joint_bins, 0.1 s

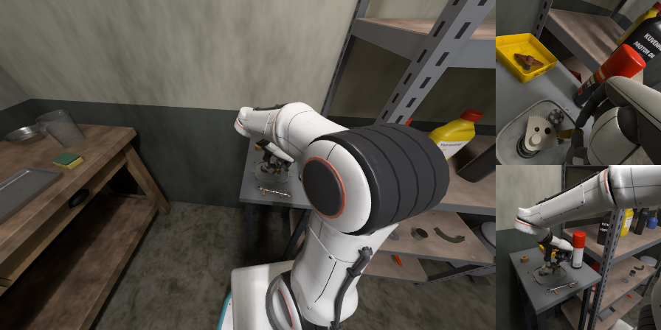R joints -10 4 112 -64 89 88, 524 -55 78, 0 0 -100, -1 -100 0, 1, tips 24 50 155, 26 82 157, 9 64 89, -14 60 79, -31 60 72. Torso joints 477. Base. Camera 22 146 616, 71 -9 -70, -13 -99 0

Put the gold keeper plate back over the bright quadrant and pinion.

128 128 128 128 127 129 0 128 128 128 128 128 128 128 128 128 128 128 128 128 128 128 128 128 128 128
